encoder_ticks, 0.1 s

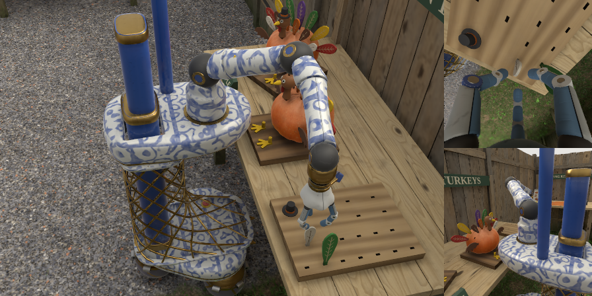R joints 36 62 -59 78 55 70 -10, 272 -515 153, 3 1 -100, 0 -100 -1, 40, tips 0 -28 147, 24 14 147, -24 14 146. Torso joints 516. Base. Camera -174 -1303 1230, 16 72 -68, 98 -21 0
2462,2750,1382,2941,2678,2842,1932,40,0,-28,147,24,14,147,-24,14,146,516,0,0,2048

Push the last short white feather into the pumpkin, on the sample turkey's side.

2469,2759,1390,2939,2686,2829,1926,39,0,-28,147,24,14,147,-24,14,146,516,0,0,2048
